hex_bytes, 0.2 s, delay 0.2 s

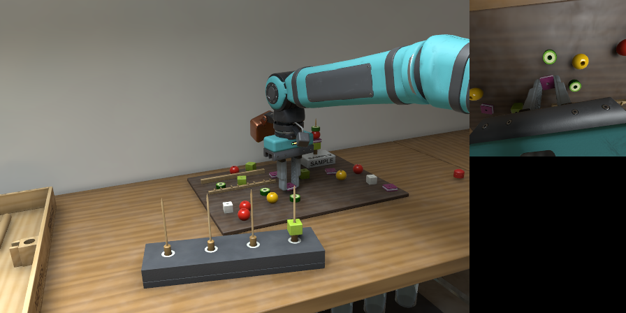R 112 384 915, 0 100 0, -89 0 -46, 25. Base. Camera 419, -2 32 95, 100 5 0

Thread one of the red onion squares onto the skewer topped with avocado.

9BA8F06C98027FE8D2CAF800800800
